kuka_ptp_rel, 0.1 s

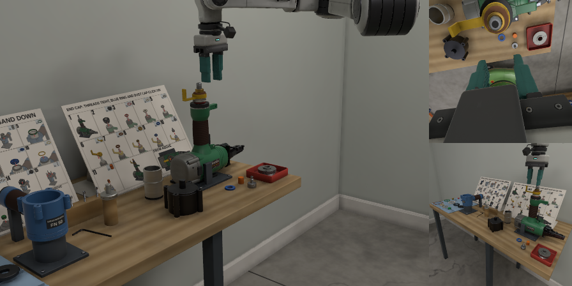R joints 38 92 -87 109 92 -93 58, 851 81 333, 1 0 -100, 23 -97 0, 40. Torso joints 485. Camera -342 912 555, 79 -55 -28, -58 -81 -3

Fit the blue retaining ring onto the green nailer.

PTP_REL {A1 1.08, A2 -1.74, A3 -1.84, A4 2.21, A5 -2.30, A6 0.94, A7 1.12}
GRIP(45.8)
